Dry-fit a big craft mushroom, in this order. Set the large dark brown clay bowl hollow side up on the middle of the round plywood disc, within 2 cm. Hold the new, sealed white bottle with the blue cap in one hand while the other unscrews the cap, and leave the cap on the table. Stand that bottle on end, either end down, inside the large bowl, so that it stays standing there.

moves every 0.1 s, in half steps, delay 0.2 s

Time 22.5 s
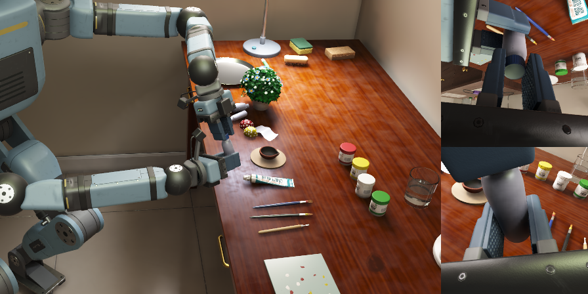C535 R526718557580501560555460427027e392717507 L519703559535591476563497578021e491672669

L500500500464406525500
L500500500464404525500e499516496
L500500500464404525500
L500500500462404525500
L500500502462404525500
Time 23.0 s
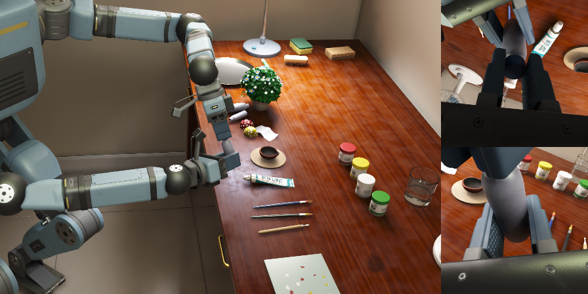C535 R526718557580501560555459427027e392716507 L518703559535591476485530594021e491677668

L500500502464404525500
L500500500464404525500
L500500500464404525500
L500500502464404525500
L500500502464404525500e498516498
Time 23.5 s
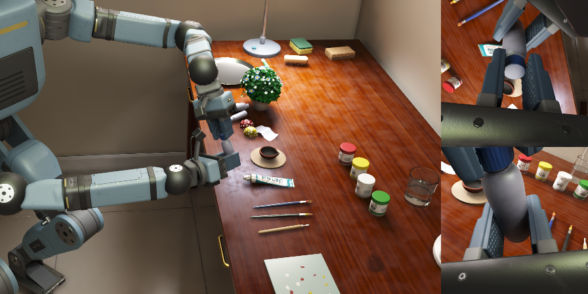C535 R526718557580501560555459427027e392717507 L518703559535591476410539519021e490685667

L500500500464404525500
L500500500464404525500
L500500500464404525500
L500500502464404525500
L500498502466404526500
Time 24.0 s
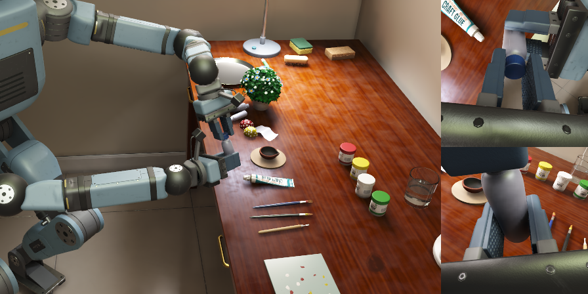C535 R526718557580500560555459427027e392717507 L518703559534591475424512436021e489689666

L498498502466404526500
L498498500464404525500
L498498502464404525500
L498498502464404525500
L498498502466408526500
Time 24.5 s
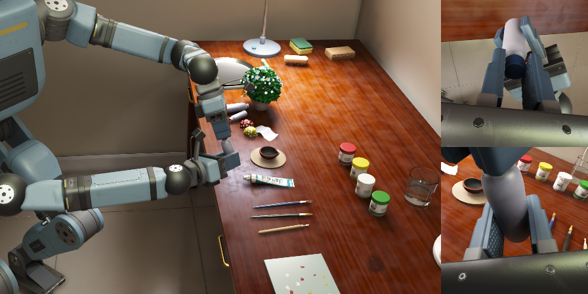C535 R526717557580500560555459427027e392717507 L518703559535590476507472404021e487698662

L498496502471420522500
L500498500475436517500
L500500500486462510500
hold
hold
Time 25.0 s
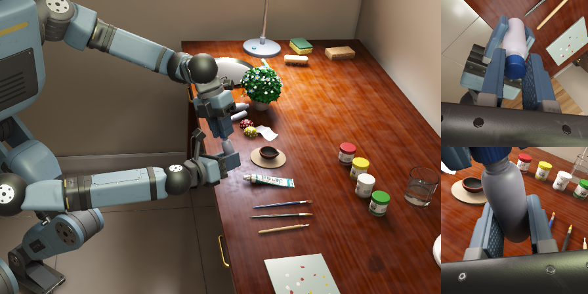C535 R526718557580501560555459427027e392717507 L518702559535591476577458452021e485706658

L491480507
L486466516502504500500
L495490538510516503500
R500500500502500502500 L508530558521530509500
R502506500508500513500 L520560573526542514500
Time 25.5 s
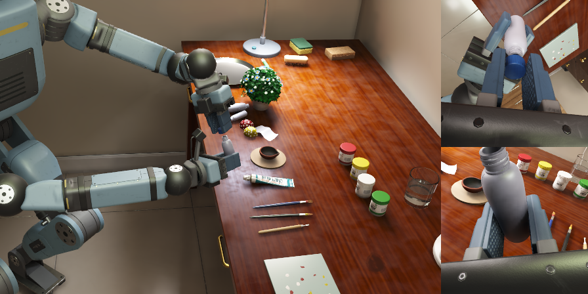C535 R526718556580501560555460427027e392717507 L516698562534591477579459454021e485704660

R500508500517498525500 L525574580528548516500
R500510500522498531500 L527578584526550518500
R500510500522500533500 L525580582526550520500
R500510500520500531500 L524580576524550519500
R500508500518500527500 L521582568520546519500
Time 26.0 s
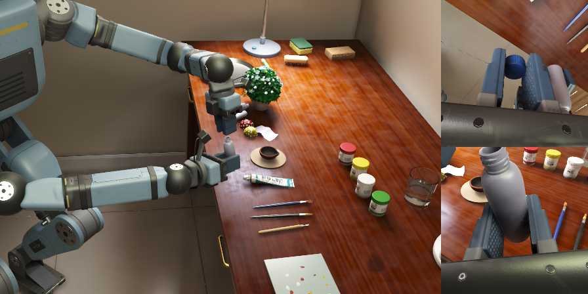C535 R526719556579507561561478424027e393713504 L521714581515598489558482421021e483703675

R500506500512502516500 L514584546511530512500
L509588523503512505500
L505582509
L500570502
L498550500
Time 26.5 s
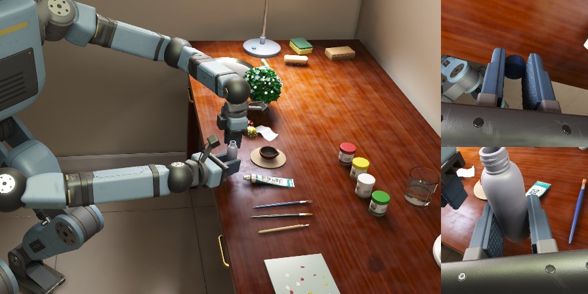C535 R526721557578514562562500422027e394708501 L526737596500600500530500405021e479705683

L500530498
L500514500
hold
R500500500
hold
